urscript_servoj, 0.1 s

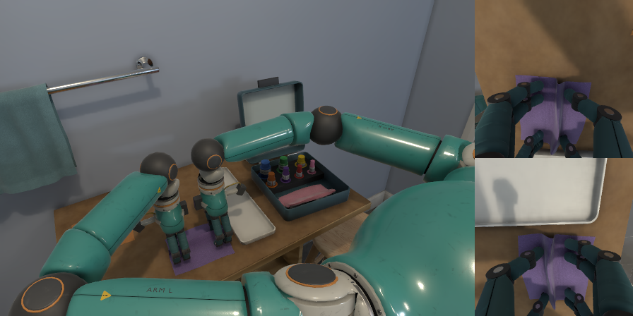R joints 134 12 -78 68 97 -89 -88, 464 183 16, 0 1 -100, -99 13 0, 31, tips 0 -24 144, 12 24 145, -12 23 145. L joints 101 89 -58 116 -83 91 45, 478 288 16, 0 0 -100, 99 -14 0, 30, tips 0 24 144, 12 -23 145, -12 -23 145. Torso joints 267. Camera -40 427 593, 71 -45 -54, -56 -83 -5
servoj([2.3309, 0.2098, -1.3612, 1.1788, 1.6929, -1.5621, -1.5369]) # right
rq_move(192) # right
set_thumb([0.000, -0.024, 0.144]) # right
set_index([0.012, 0.024, 0.145]) # right
set_middle([-0.012, 0.023, 0.145]) # right
servoj([1.7707, 1.5514, -1.0169, 2.0293, -1.4416, 1.5931, 0.7880]) # left
rq_move(194) # left
set_thumb([0.000, 0.024, 0.144]) # left
set_index([0.012, -0.023, 0.145]) # left
set_middle([-0.012, -0.023, 0.145]) # left
set_torso([0.267])

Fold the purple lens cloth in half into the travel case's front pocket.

servoj([2.3264, 0.2053, -1.3645, 1.1811, 1.6911, -1.5602, -1.5323]) # right
rq_move(206) # right
set_thumb([0.000, -0.021, 0.144]) # right
set_index([0.012, 0.021, 0.145]) # right
set_middle([-0.012, 0.020, 0.145]) # right
servoj([1.7623, 1.5550, -1.0195, 2.0359, -1.4435, 1.5857, 0.7892]) # left
rq_move(203) # left
set_thumb([0.000, 0.022, 0.144]) # left
set_index([0.012, -0.021, 0.145]) # left
set_middle([-0.012, -0.021, 0.145]) # left
